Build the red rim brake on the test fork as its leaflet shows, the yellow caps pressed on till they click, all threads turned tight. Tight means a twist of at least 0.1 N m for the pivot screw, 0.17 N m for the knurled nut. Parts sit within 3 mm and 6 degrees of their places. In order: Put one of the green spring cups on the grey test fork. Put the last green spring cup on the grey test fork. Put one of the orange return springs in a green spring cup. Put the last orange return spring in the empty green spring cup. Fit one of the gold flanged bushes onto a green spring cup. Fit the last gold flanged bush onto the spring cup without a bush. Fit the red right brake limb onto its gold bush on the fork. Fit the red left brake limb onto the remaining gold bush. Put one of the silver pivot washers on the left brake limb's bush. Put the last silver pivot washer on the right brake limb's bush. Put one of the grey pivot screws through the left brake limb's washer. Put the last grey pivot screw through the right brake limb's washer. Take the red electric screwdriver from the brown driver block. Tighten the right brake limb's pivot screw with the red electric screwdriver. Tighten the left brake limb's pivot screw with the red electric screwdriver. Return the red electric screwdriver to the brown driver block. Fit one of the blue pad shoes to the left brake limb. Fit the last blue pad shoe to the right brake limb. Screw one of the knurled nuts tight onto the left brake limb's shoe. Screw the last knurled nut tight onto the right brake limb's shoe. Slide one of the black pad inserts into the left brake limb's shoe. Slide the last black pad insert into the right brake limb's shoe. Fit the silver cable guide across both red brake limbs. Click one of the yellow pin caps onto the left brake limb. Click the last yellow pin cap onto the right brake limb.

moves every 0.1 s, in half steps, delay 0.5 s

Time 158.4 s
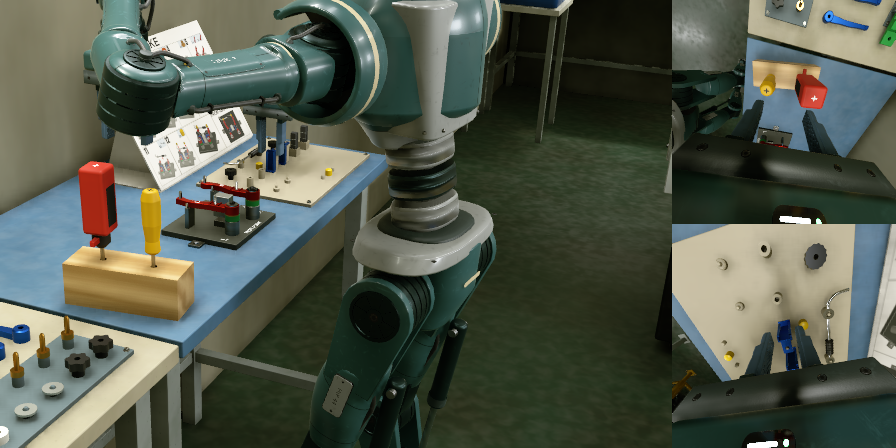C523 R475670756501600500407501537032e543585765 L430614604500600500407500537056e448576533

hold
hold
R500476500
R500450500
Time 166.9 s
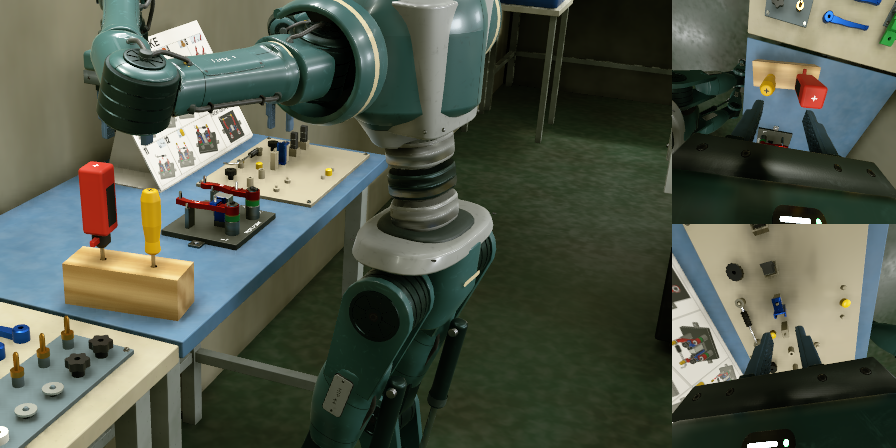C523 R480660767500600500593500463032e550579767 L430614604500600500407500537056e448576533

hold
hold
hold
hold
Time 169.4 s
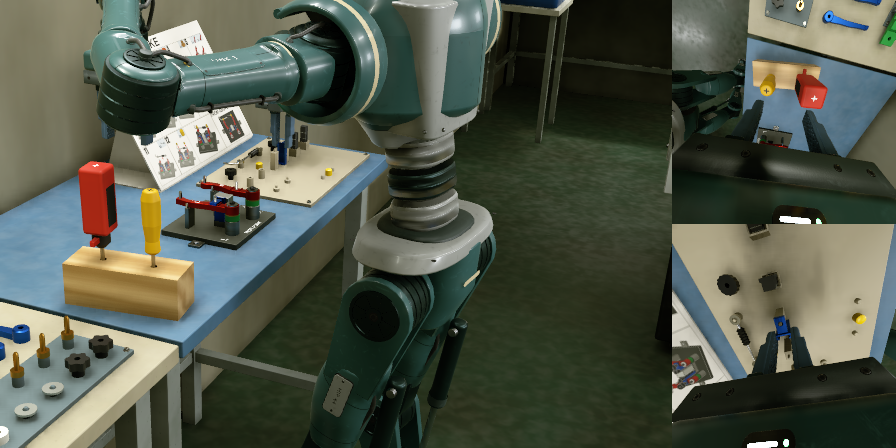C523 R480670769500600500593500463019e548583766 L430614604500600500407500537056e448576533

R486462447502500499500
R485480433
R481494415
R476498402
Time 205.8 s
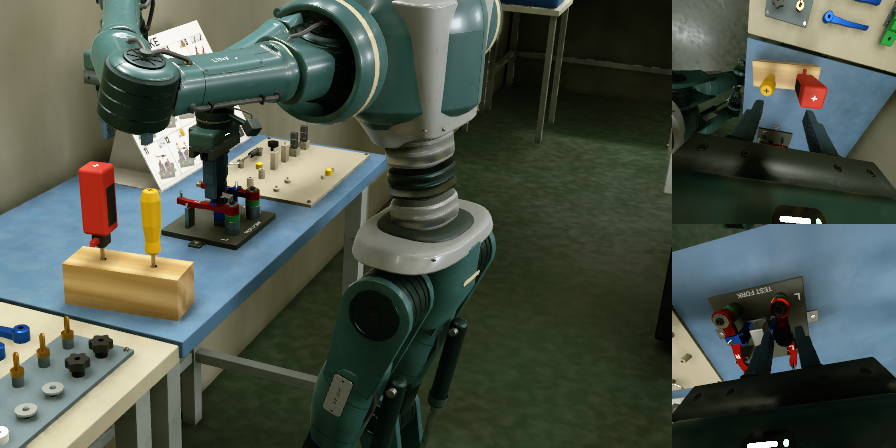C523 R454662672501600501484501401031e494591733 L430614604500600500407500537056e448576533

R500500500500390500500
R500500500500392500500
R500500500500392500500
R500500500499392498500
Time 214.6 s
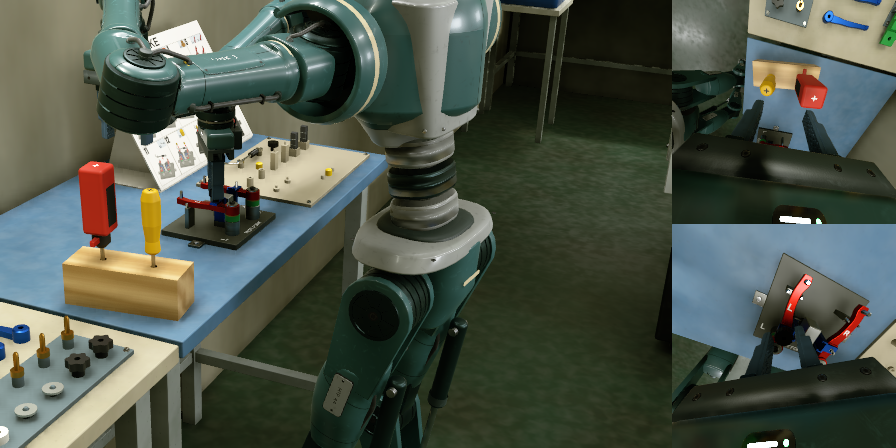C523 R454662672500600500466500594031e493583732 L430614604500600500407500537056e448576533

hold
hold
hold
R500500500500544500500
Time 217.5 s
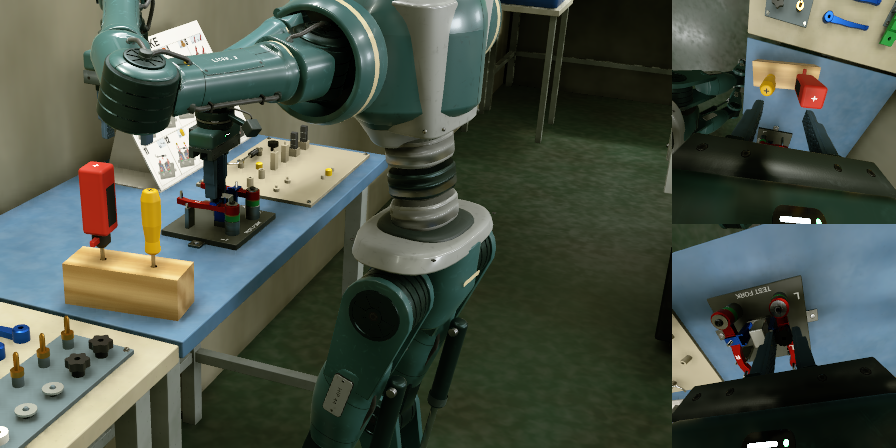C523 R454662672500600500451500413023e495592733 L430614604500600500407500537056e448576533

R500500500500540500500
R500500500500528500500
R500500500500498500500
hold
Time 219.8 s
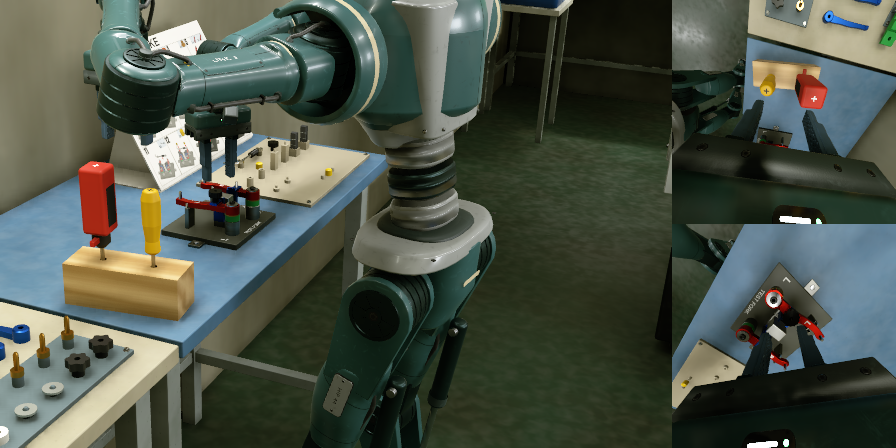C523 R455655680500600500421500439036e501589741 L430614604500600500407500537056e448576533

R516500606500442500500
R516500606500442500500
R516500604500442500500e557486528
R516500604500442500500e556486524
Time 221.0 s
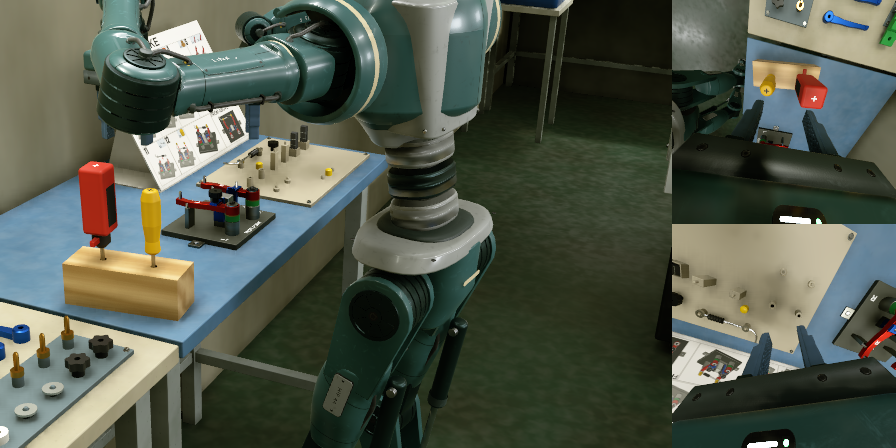C523 R467656746500600499532500405036e539583765 L430614604500600500407500537056e448576533

R513510588501450502500
R510524576503456501500
R509540562503466501500
R504552542500476500500
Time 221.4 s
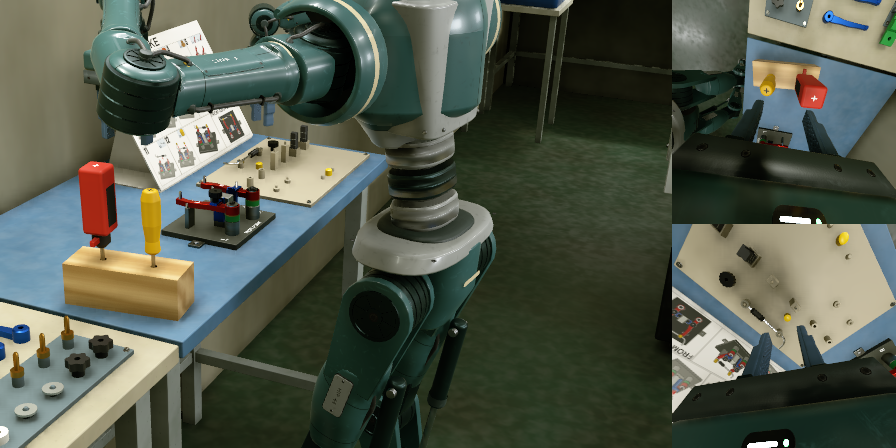C523 R470656766500600499565500424036e543583766 L430614604500600500407500537056e448576533

R504556524500486500500
R500548511
R502538506503498501500
R500522500
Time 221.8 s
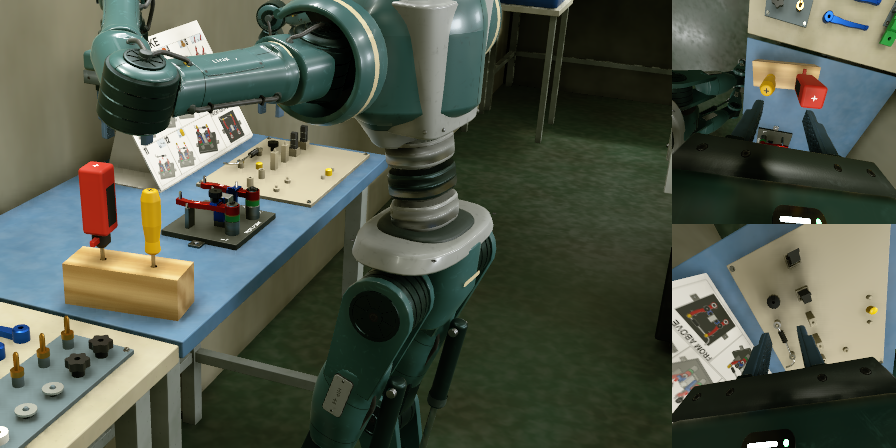C523 R474659787500600500589500455036e543586765 L430614604500600500407500537056e448576533

R500512500
hold
hold
hold
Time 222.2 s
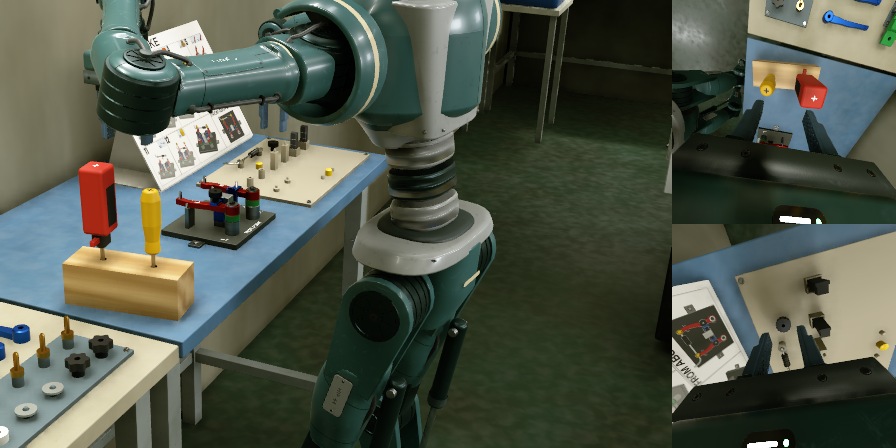C523 R474669792500600499593499463036e540591764 L430614604500600500407500537056e448576533

hold
hold
R500512500
R500524500
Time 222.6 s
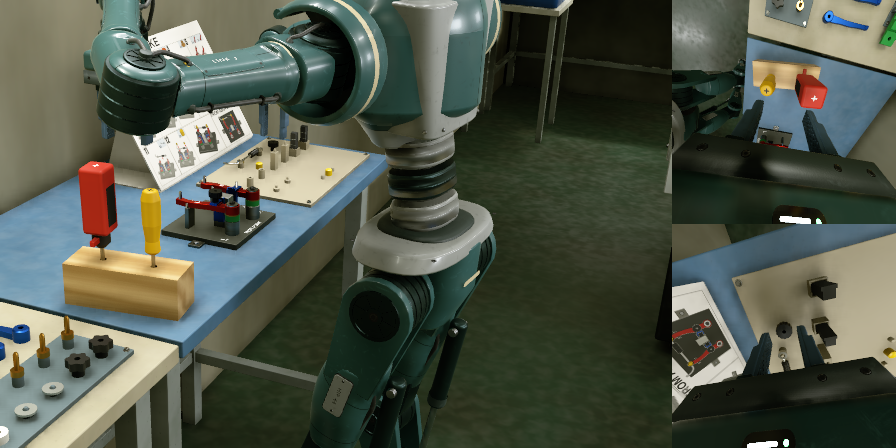C523 R474672792500600500593500464036e540592764 L430614604500600500407500537056e448576533

R500526500497500499500
R500520500
hold
hold
hold
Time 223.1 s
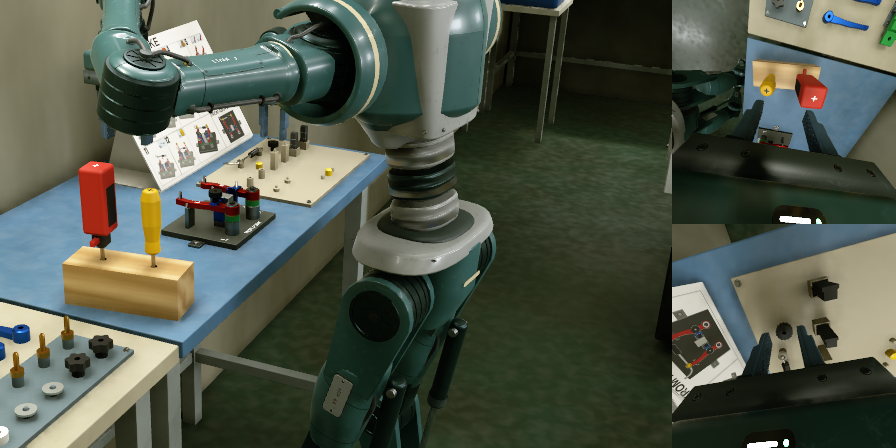C523 R475674792500600500593500463036e539592764 L430614604500600500407500537056e448576533

R498500501502500499464
hold
R500500500
hold
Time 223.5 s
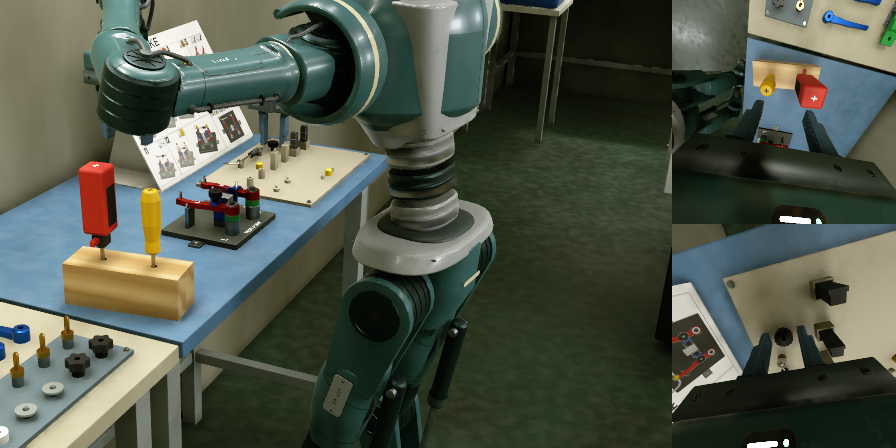C523 R475678792500600499593499463036e538595763 L430614604500600500407500537056e448576533

hold
hold
hold
hold
R500478500e506482504
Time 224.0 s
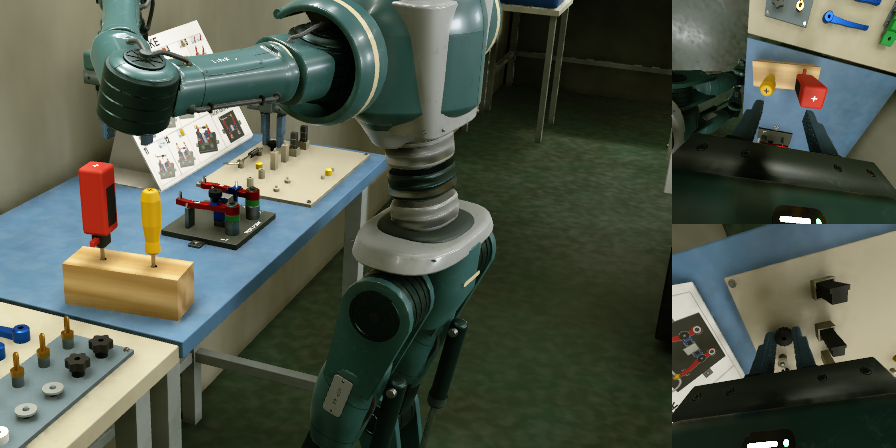C523 R474678792501600500593499464023e537595763 L430614604500600500407500537056e448576533

R500452500
R500430496500498500500
R499422487498492501500
R496428471498480501500
R496440454500468500500
R495460437500456500500
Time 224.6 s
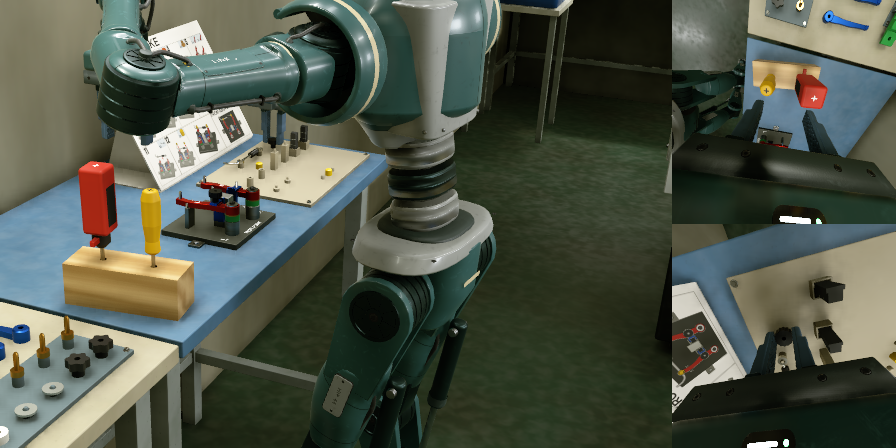C523 R474673792500600500593500463023e539591764 L430614604500600500407500537056e448576533

R492478423499448498500
R491492411499440498500
R488498401500434500500
R488500394498430501500e486496497
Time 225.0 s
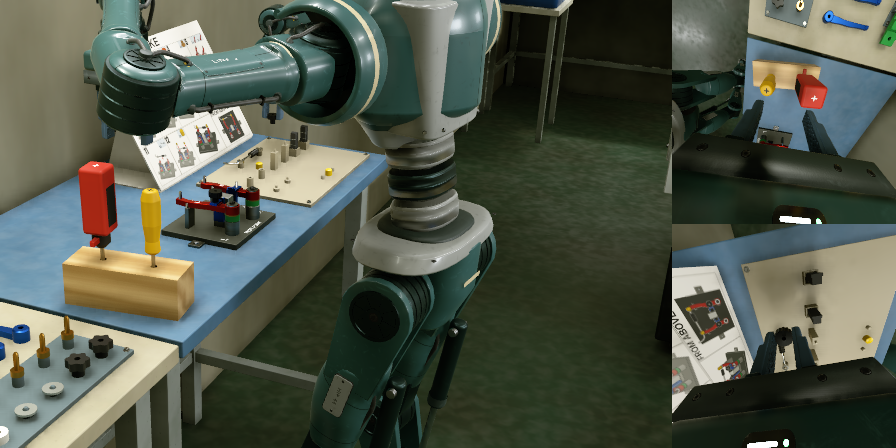C523 R474659788500600500596500473023e543586765 L430614604500600500407500537056e448576533

R487500393498426501500e479496496
R489502392500426500500e469496494
R489502392500426500500
R487498393500428500500
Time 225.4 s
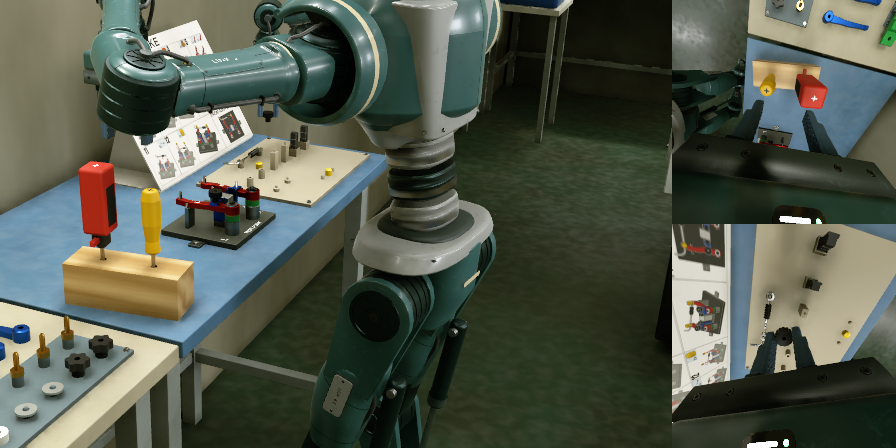C523 R472655770500600500599500514023e545583766 L430614604500600500407500537056e448576533

R487500393499428498500
R487500393498426501500
R488500394498428501500
R489500392500428500500
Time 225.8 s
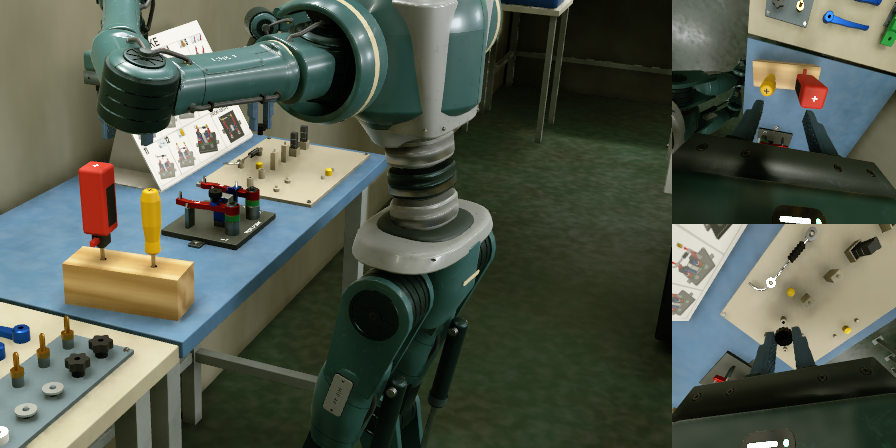C523 R469655747500600500577500564023e541583765 L430614604500600500407500537056e448576533

R487500393500428500500e431500464
R488500399500430500500e431496460
R490500409498436501500
R492502430498452501500
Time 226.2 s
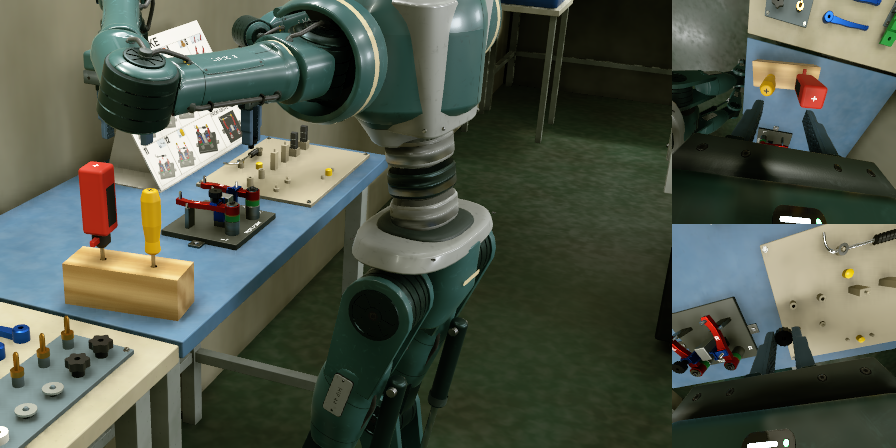C523 R466655721500600500525500597023e527583761 L430614604500600500407500537056e448575533

R494502450500468500500
R497510473500482500500
R498516490
R499514498498498501500
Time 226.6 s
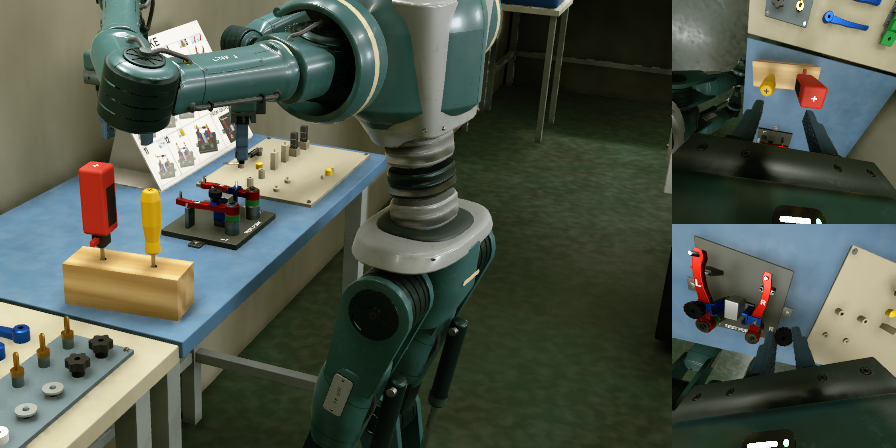C523 R463655701501600500479500598023e516583755 L430614604500600500407500537056e448575533

R499508498
R500502500500500500500
R500500500
hold
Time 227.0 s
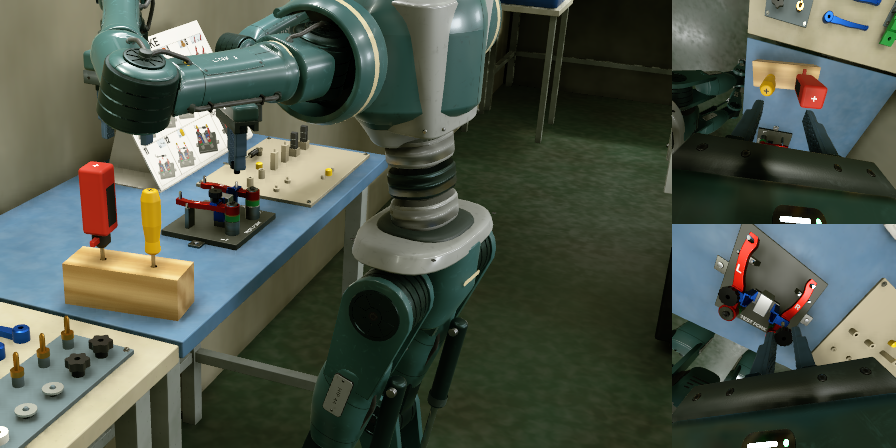C523 R462657692501600500458500591023e508585749 L430614604500600500407500537056e448576533

hold
hold
R500502500
R501504502
R503506501503500501500
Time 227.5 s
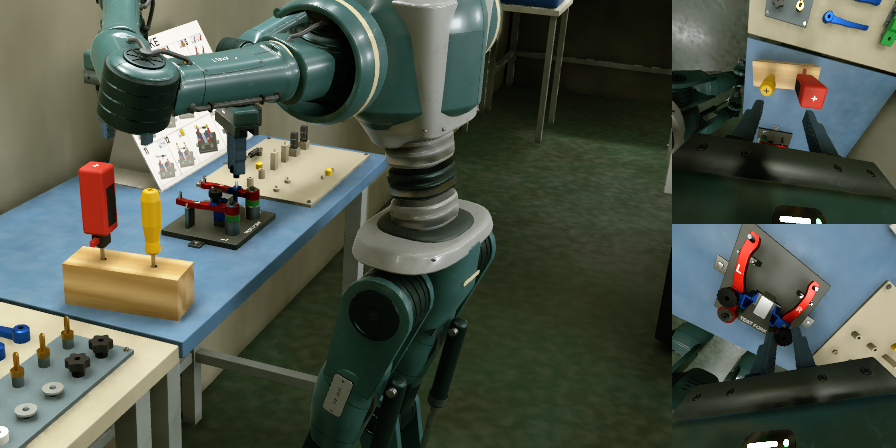C523 R462658691500600500458501591023e508585749 L430614604500600500407500537056e448576533

R500508500
R500510500
R500510500
R500510500
R500510500
R500508500
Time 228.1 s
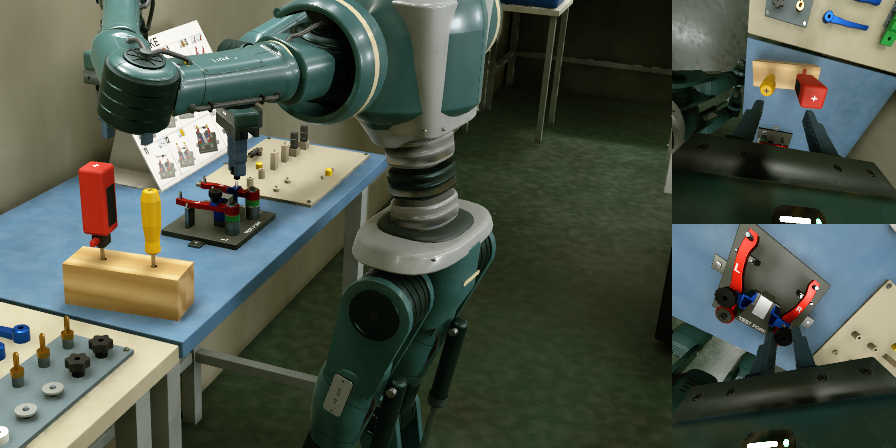C523 R462659692500600501458499591023e507586748 L430614604500600500407500537056e448576533

hold
hold
hold
R500500500500546500507
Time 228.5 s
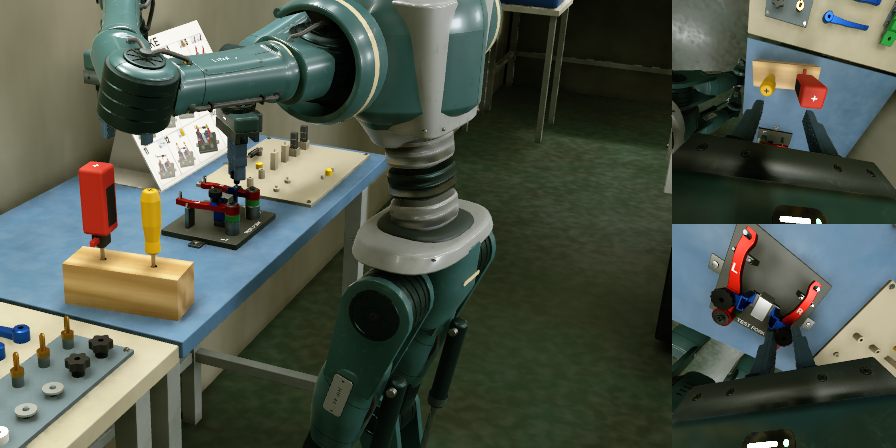C523 R462661692500600501458499591023e507587748 L430614604500600500407500537056e448576533

R500500500500590500500
R500500500500608500500
R500500500500610500500
R500500500501610502500
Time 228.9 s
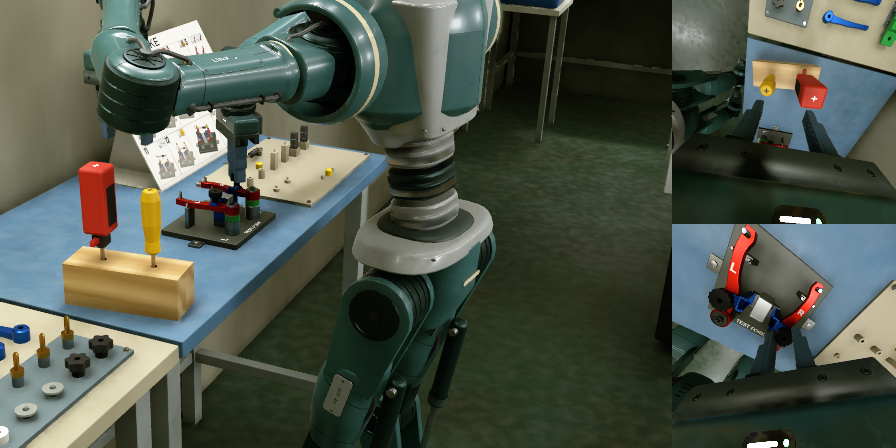C523 R462662692500600501458499591023e507587748 L430614604500600500407500537056e448576533

R501500502501612502500
R501500502500610500500
R500500500500612500500
R500500500501612502500
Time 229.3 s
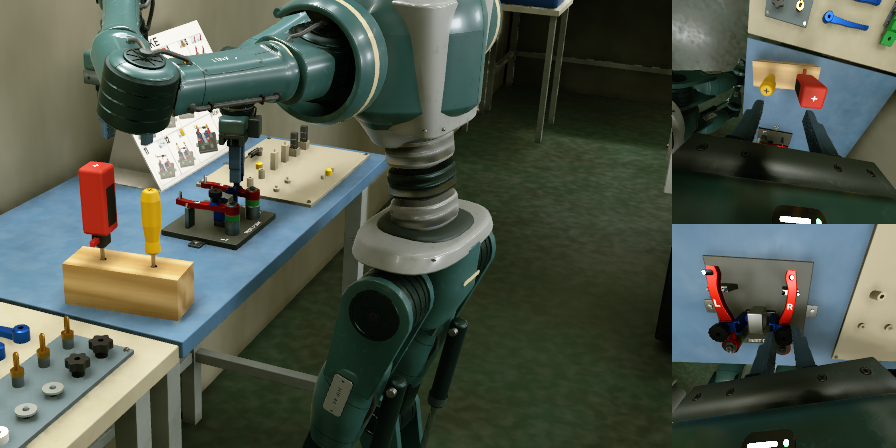C523 R462662692500600501520499598023e508589748 L430614604500600500407500537056e448576533

R500500500501612502500
R501500502500612500500e502510499
R501500502500610500500
R501500502500610500500
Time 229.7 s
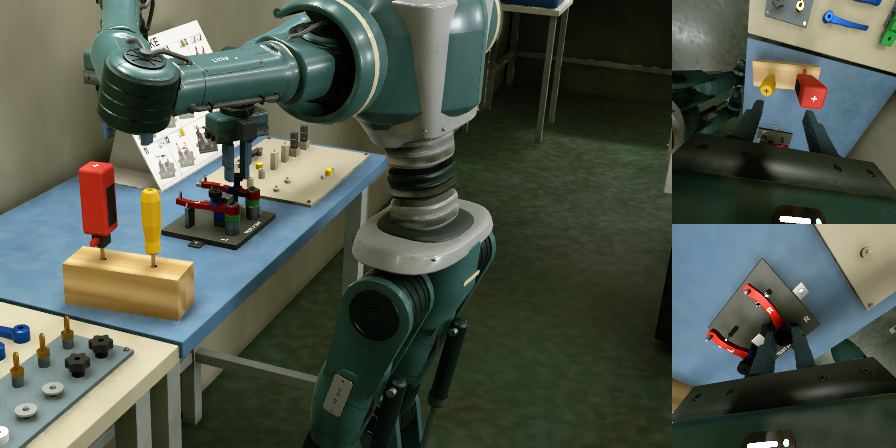C523 R462662691500600501590500543023e509593748 L430614604500600500407500537056e448576533

R500500500500612500500
R500500500502612499500
R500500500502610499500
R500500500501612502500
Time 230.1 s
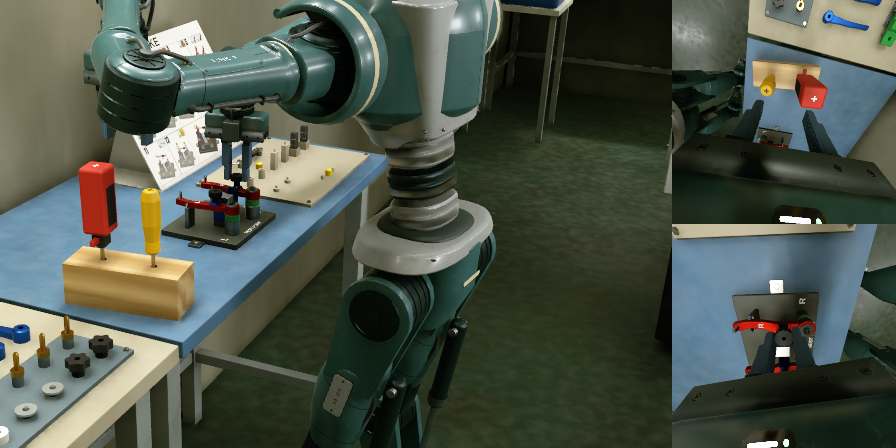C523 R462662692500600501596500472023e510596748 L430614604500600500407500537056e448576533

R501500502501610502500
R501500502500610500500
R500500500500612500500
R500500500500610500500
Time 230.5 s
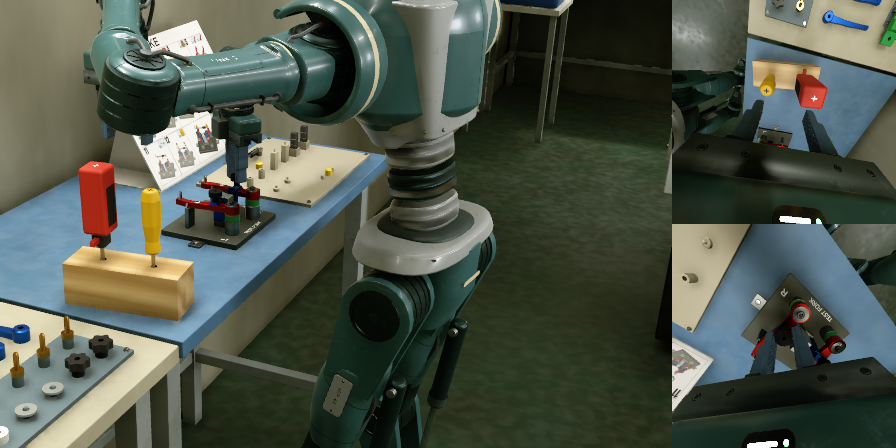C523 R462662692501600501545501411023e511599748 L430614604500600500407500537056e448576533

R500500500500610500500
R500500500500612500500
R500500500500610500500
R500500500500610500500
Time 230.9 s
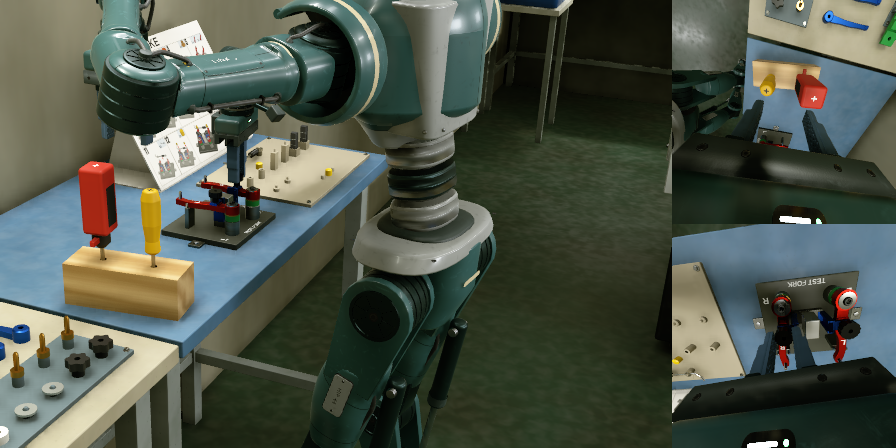C523 R462662692500600501455501411023e512605747 L430614604500600500407500537056e448576533

R500500500500604500500
R500500500500564500500
R500500500502524499500
hold
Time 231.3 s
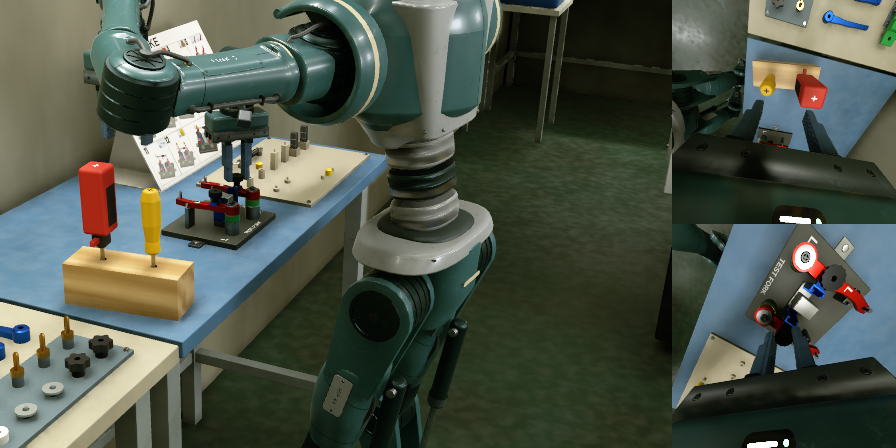C523 R462662692501600500407501463023e513609746 L430614604500600500407500537056e448576533

R500500500500500500500
R500500500498500501510
R500500500500500500508
hold
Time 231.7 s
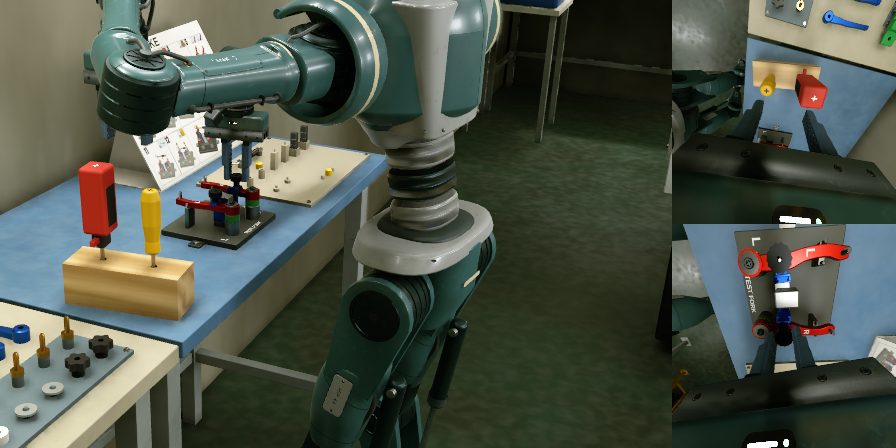C523 R462662692500600500402500521023e515614744 L430614604500600500407500537056e448576533

hold
R500500500500492500500
R500500500500454500500
R500500500500416500500e497474512
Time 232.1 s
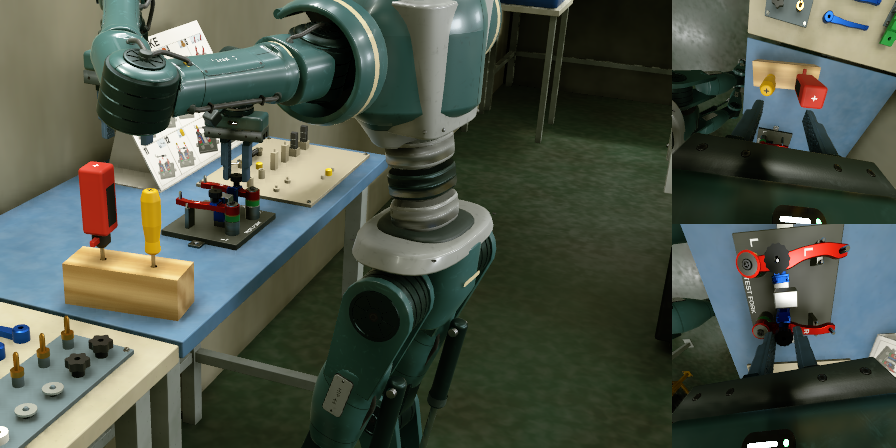C523 R462662692500600500402500522030e515614744 L430614604500600500407500537056e448576533

R500498500500396500500
R500498500500392500500
R500500500499390498500
R500500500499390498500
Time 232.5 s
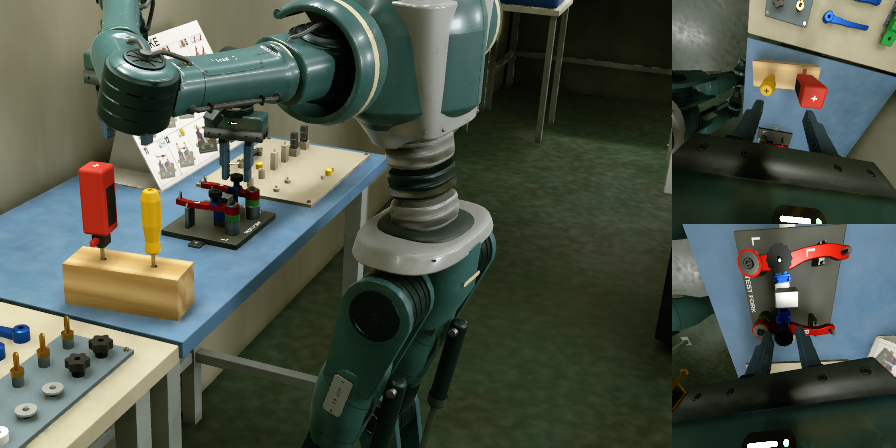C523 R462662691501600501400501508031e514613744 L430614604500600500407500537056e448576533

R500500500500392500500
R500500500500392500500
R500500500500392500500
R500500500500392500500
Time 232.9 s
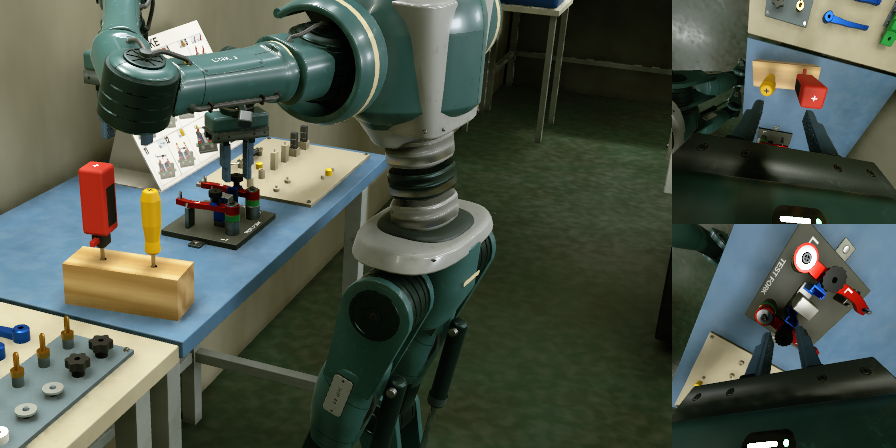C523 R462662692501600501424501435031e513607746 L430614604500600500407500537056e448576533

R500500500499392498500
R500500500499390498500
R500498500500390500500
R500500500500392500500
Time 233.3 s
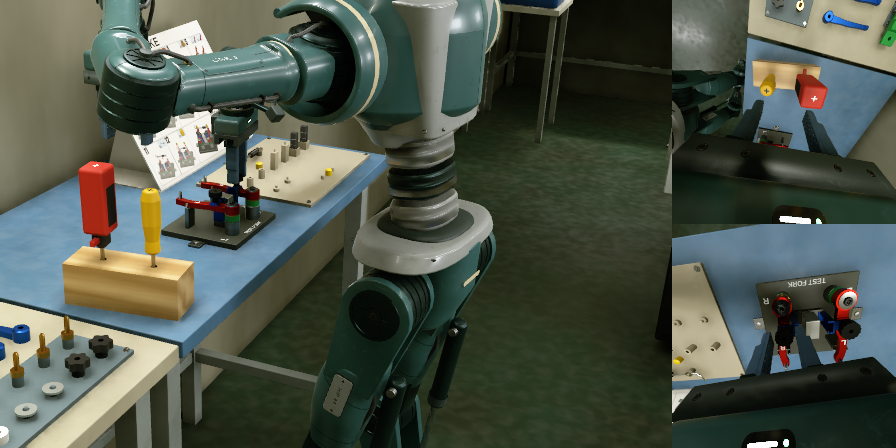C523 R462662692501600501484501401031e512604747 L430614604500600500407500537056e448576533

R500500500499392498500
R500500500499392498500
R500498500500390500500
R500500500500392500500
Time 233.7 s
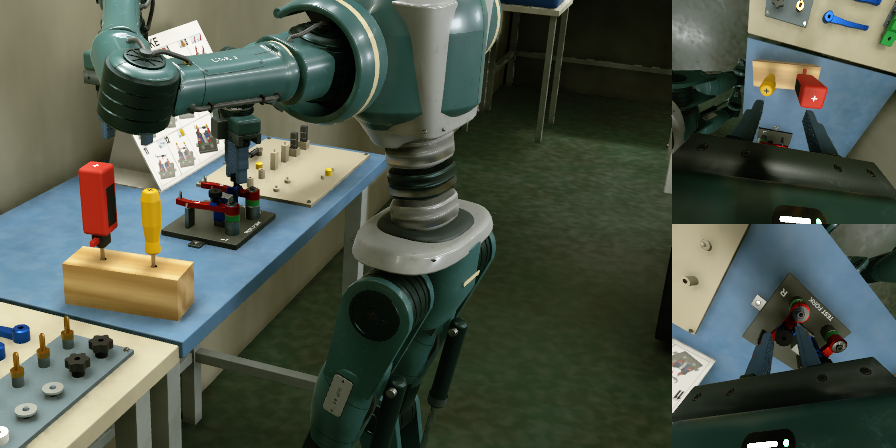C523 R462662692500600501568501427031e510599748 L430614604500600500407500537056e448576533

R500500500499392498500
R500500500499392498500e494476500
R500500500500392500500
R502500499500392500500
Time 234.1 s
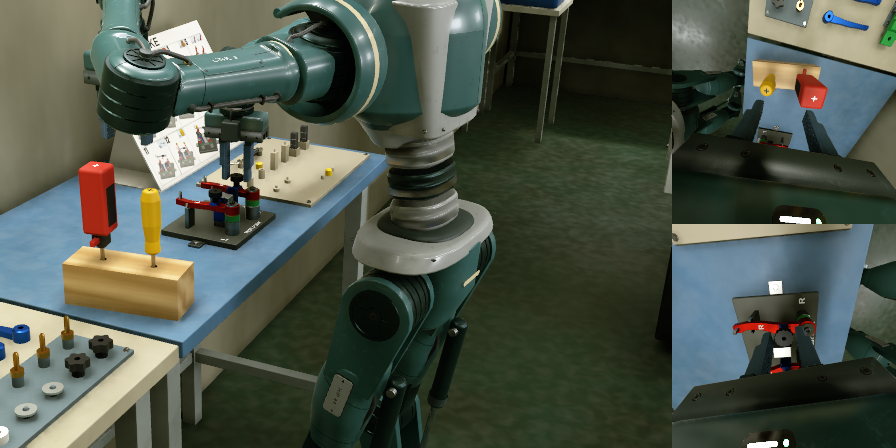C523 R462662692500600501600500498031e509595748 L430614604500600500407500537056e448576533

R502500499499390498500
R500498500499392498500
R498498501500392500500
R500500500500398500500
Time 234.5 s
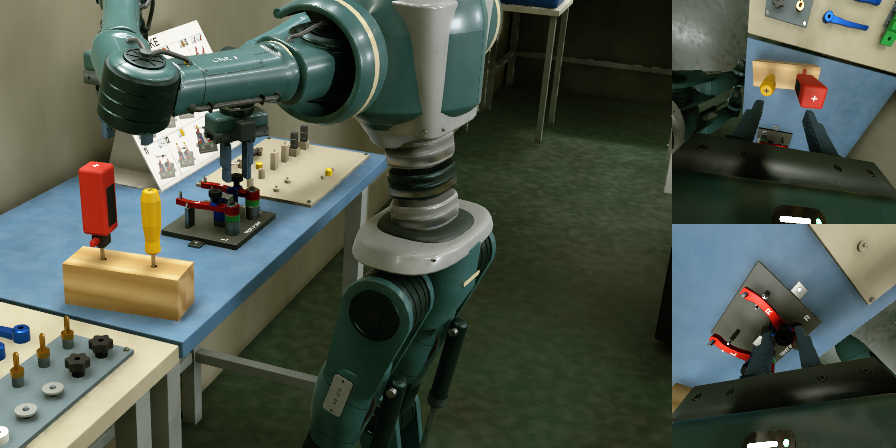C523 R462662692500600501577499563031e509592748 L430614604500600500407500537056e448576533

R500500500500436500500
hold
R500500500
R500500500500500500489
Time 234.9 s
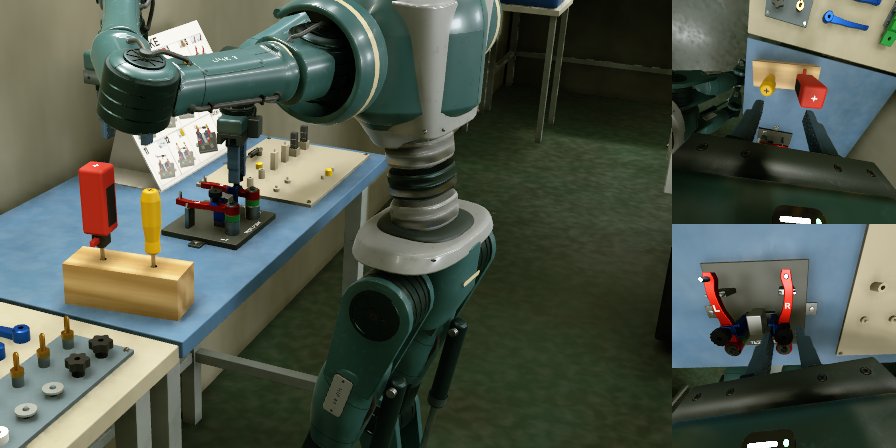C523 R462662692500600500508500600031e508589748 L430614604500600500407500537056e448576533

hold
hold
hold
R500500500500508500500
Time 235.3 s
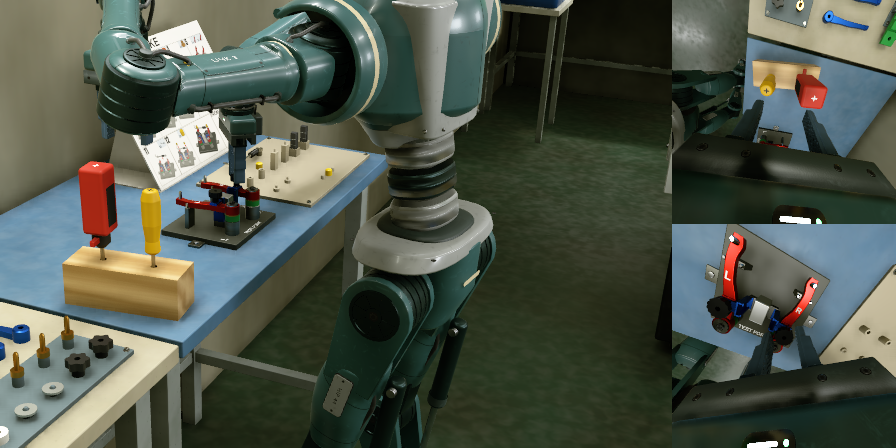C523 R462662692500600500470500595031e508587748 L430614604500600500407500537056e448576533

R500500500500546500500
R500500500500586500500
R500500500500604500500
R500500500500606500500
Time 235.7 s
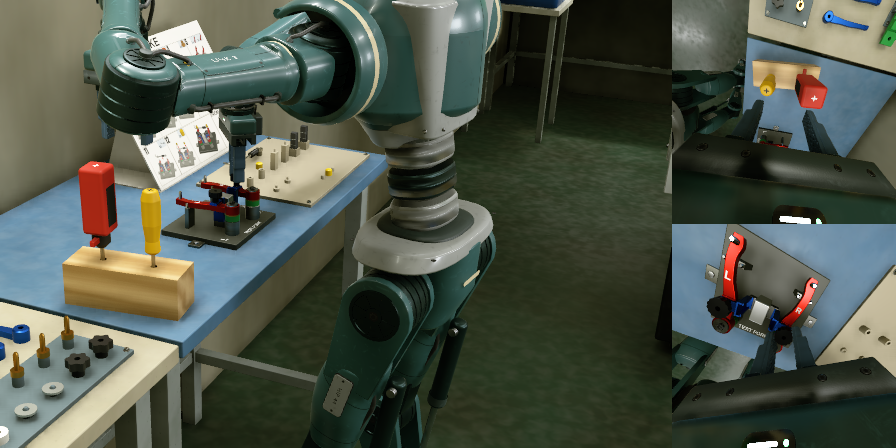C523 R462662692500600500470500595023e508587748 L430614604500600500407500537056e448576533

R500500500500608500500
R501500502500610500500
R501502502501608502500
R500502500501608502500
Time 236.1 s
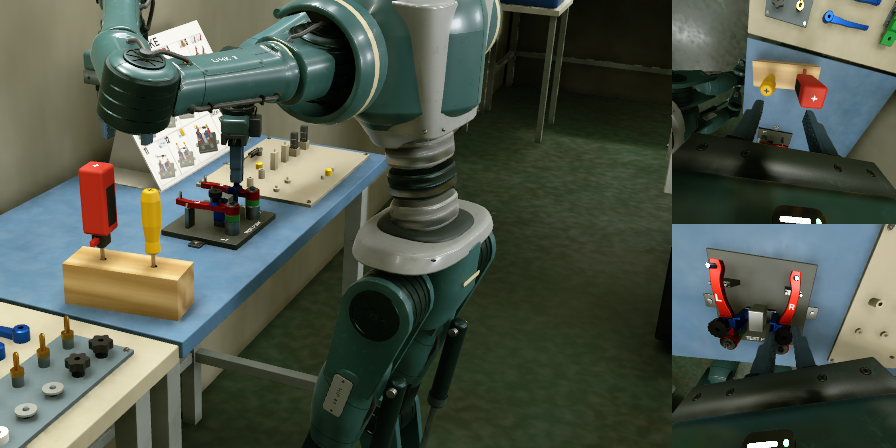C523 R462662692500600501512499599023e508589748 L430614604500600500407500537056e448576533

R500500500500608500500
R500500500500608500500
R501500502500608500500e501510497
R501500502500608500500
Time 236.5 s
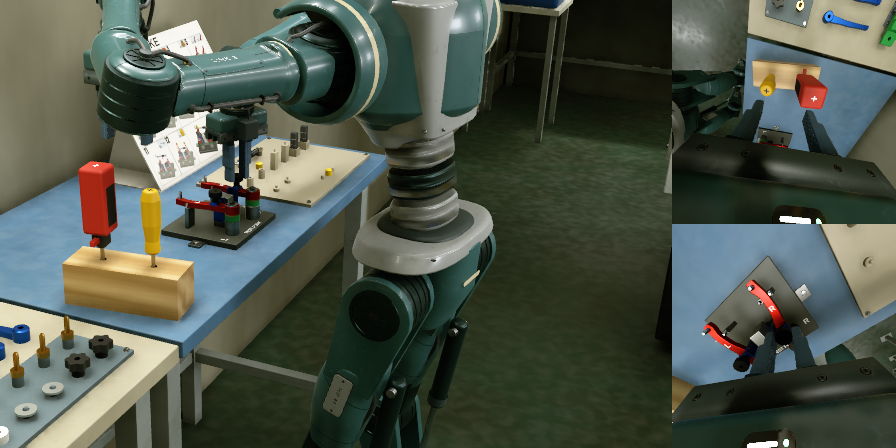C523 R462662692500600500579500561023e509592748 L430614604500600500407500537056e448576533

R501500502500608500500
R501502502500608500500
R500502500502608499500
R500500500502608499500
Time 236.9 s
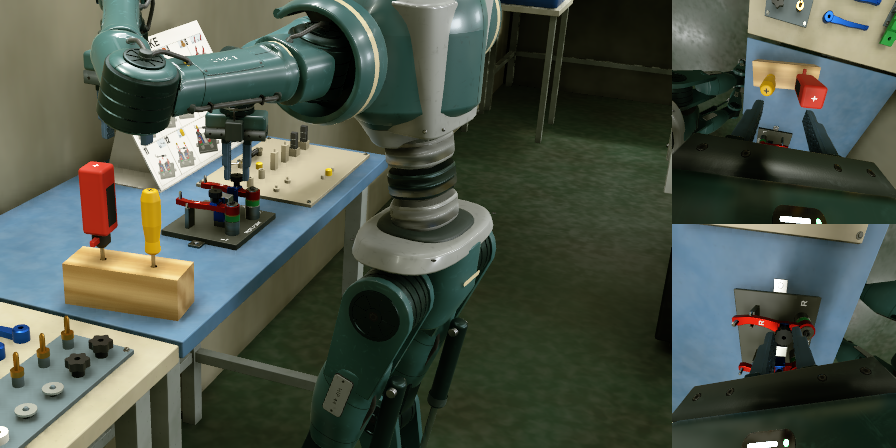C523 R462662691500600501597500475023e510596748 L430614604500600500407500537056e448576533

R500500500500610500500
R501500502501610502500
R501500502501608502500
R500502500500608500500
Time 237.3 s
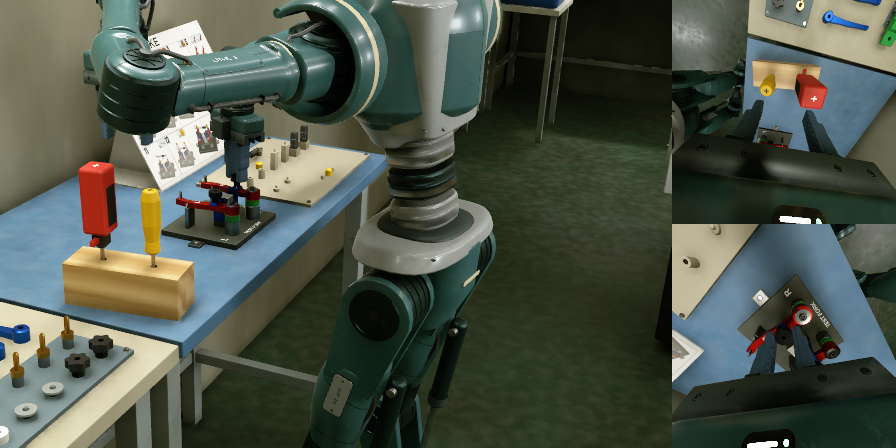C523 R462662692500600500558500418023e511598748 L430614604500600500407500537056e448576533

R500502500500610500500
R500502500500608500500
R500500500500608500500
R500500500500610500500e504518494
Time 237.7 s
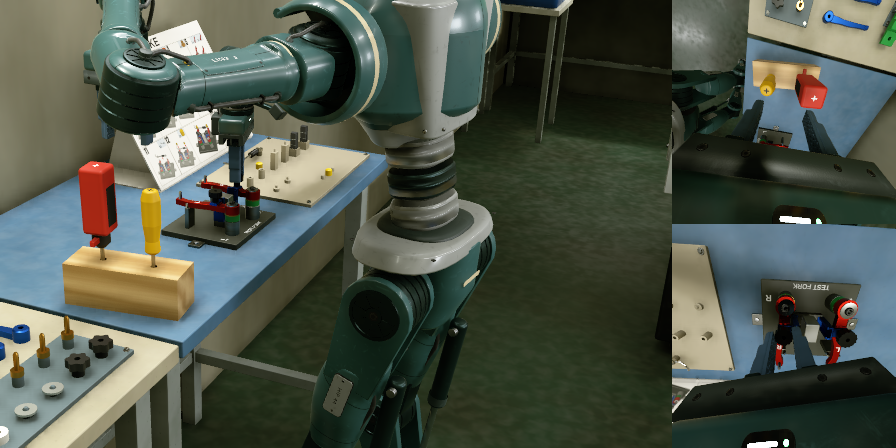C523 R462662692500600501481501402023e512603747 L430614604500600500407500537056e448576533

R500500500500608500500
R500500500500600500500
R500500500500564500500
hold
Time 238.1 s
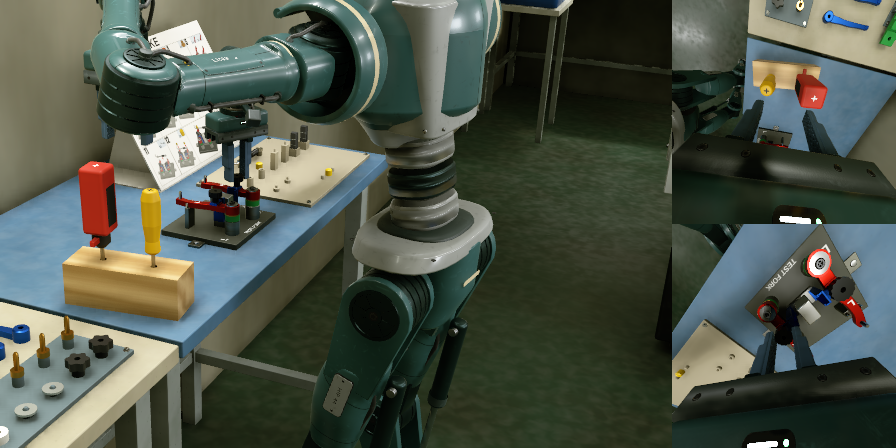C523 R462662692500600500416500446023e513608746 L430614604500600500407500537056e448576533

hold
hold
R500500500500500500510
R500500500500500500508
